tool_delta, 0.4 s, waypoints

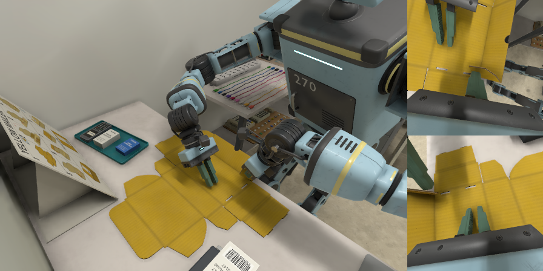R 39 560 513, 42 79 -45, -73 0 -69, 12. L 150 524 514, -21 91 36, 74 -10 67, 0. Base. Camera 1380, 2 60 80, 100 -3 0

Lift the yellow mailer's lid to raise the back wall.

R493538472472493546540 L468444446509499470540 B500500500
